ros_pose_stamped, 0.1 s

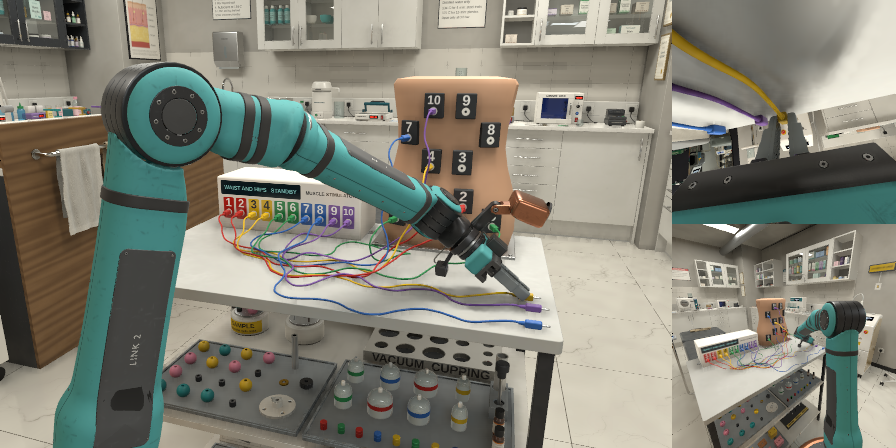R 331 -707 23, -31 -71 -63, 92 -40 1, 12. Camera -531 -265 411, 96 -10 -27, -10 -100 0
pose: {position: {x: 0.3315, y: -0.7071, z: 0.0232}, orientation: {x: 0.755, y: 0.494, z: -0.358, w: 0.239}}
gripper: {position: 0.0119}

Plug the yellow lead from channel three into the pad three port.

pose: {position: {x: 0.3427, y: -0.6993, z: 0.0662}, orientation: {x: 0.727, y: 0.536, z: -0.322, w: 0.285}}
gripper: {position: 0.0000}
